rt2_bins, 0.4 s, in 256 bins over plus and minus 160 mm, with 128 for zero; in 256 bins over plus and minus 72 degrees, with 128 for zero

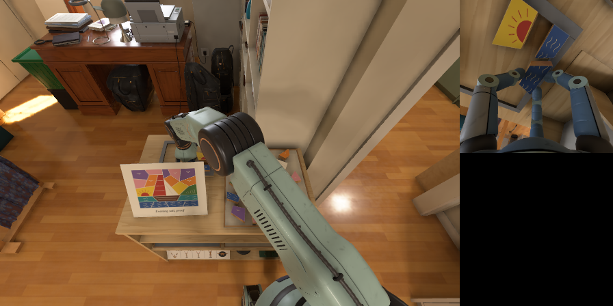R 535 381 66, 4 0 -100, -100 2 -4, 31, tips 0 -29 147, 17 12 145, -18 12 145. Base. Camera 43 209 798, 60 -1 -80, -1 -100 0

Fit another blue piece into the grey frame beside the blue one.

0 126 127 122 129 127 129 226 128 128 128 128 128 128 128 128 128 128 128 128
